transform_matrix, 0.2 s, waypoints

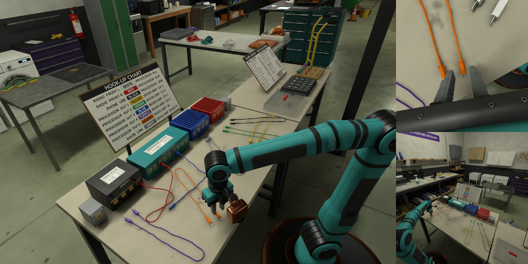R 500 165 44, 0 0 -100, -66 -75 0, 28. Base. Camera 362 739 815, 27 -78 -57, -96 -29 -5
matrix: 0.752 -0.659 0.003 0.500 -0.659 -0.752 0.000 0.165 0.002 -0.002 -1.000 0.044; gripper: 0.028
base: 0.000 0.000 0.000

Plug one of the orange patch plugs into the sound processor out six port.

matrix: 0.741 -0.672 0.002 0.500 -0.672 -0.741 0.000 0.165 0.002 -0.001 -1.000 0.036
